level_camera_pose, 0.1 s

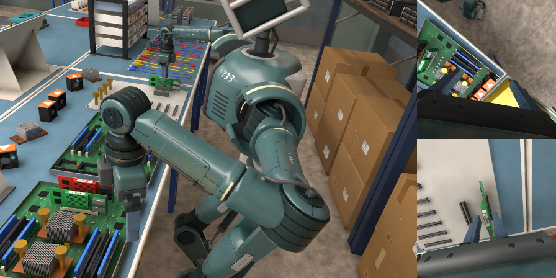R -134 608 1578, 0 100 2, 9 -2 100, 26. L -98 461 497, 0 100 0, 37 0 -93, 110. Base. Camera 679, 6 50 86, 99 -12 0
R466652645500600502509498600026 L475615374500600500537500407110 B500500500

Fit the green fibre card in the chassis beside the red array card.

R466654645500600502509498600026
